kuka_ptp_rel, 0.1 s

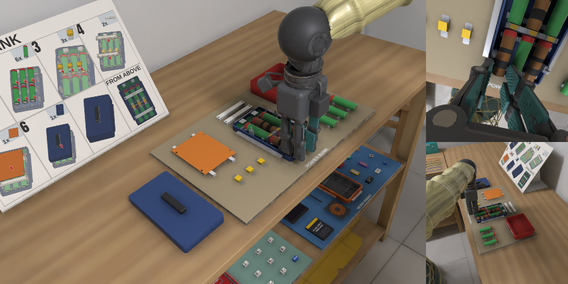R joints 117 9 72 104 -66 -73 67, 594 191 45, 0 -1 -100, 35 -94 1, 23. Torso joints 438. Camera 103 533 556, 73 -24 -64, -39 -92 -9

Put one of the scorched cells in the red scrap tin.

GRIP(9.0)
